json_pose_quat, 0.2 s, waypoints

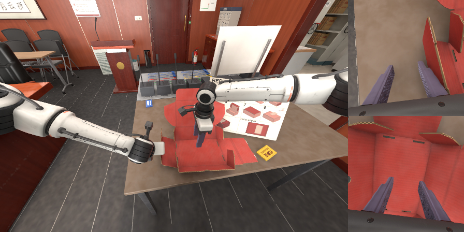R 485 -143 87, 2 -1 -100, 100 -1 2, 57. L 487 77 32, 56 -1 -83, -2 -100 -1, 55. Base. Head -4 42. Camera 153 -6 549, 74 -5 -67, -7 -100 0
{"right": {"position": [0.485, -0.143, 0.087], "rotation": [0.011, 0.712, 0.702, 0.003], "gripper": 0.057}, "left": {"position": [0.487, 0.077, 0.032], "rotation": [0.000, -0.957, 0.010, -0.290], "gripper": 0.055}, "base": [0.000, 0.000, 0.000], "head": [-0.071, 0.739]}

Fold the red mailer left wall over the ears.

{"right": {"position": [0.486, -0.143, 0.087], "rotation": [0.010, 0.712, 0.702, 0.003]}, "left": {"position": [0.488, 0.076, 0.031], "rotation": [-0.001, -0.951, 0.010, -0.310]}}
